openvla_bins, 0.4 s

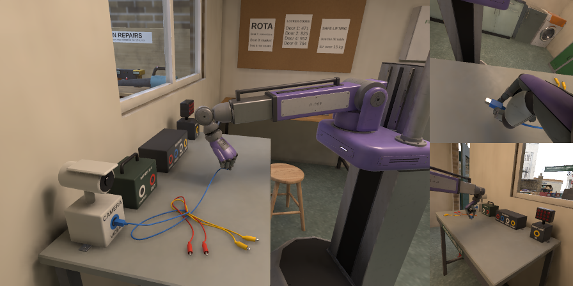R 49 92 986, -2 74 67, 75 46 -48, 0, tips 15 38 122, 16 61 122, 7 33 75, -8 29 68, -17 31 60. Base. Camera 514, 3 -93 -37

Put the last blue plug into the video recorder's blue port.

119 122 136 135 180 180 0 128 128 127 128 128 128 128 128 126 128 127 126 128 128 126 128 128 128
